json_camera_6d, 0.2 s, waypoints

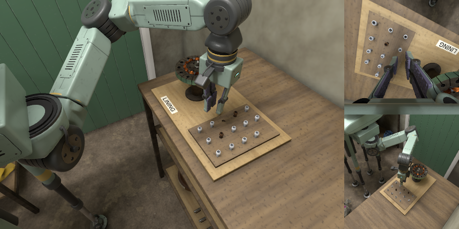R 117 -25 568, 6 68 73, -75 -45 48, 18. Base. Camera 501, -6 -68 -73
{"arm": {"position": [0.117, -0.025, 0.568], "rotation": [-0.655, 0.578, -0.487, -0.754, -0.452, 0.477], "gripper": 0.018}, "base": [0.000, 0.000, 0.000]}

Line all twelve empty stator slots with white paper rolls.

{"arm": {"position": [0.118, -0.005, 0.581], "rotation": [-0.594, 0.611, -0.524, -0.802, -0.399, 0.444], "gripper": 0.018}, "base": [0.000, 0.000, 0.000]}
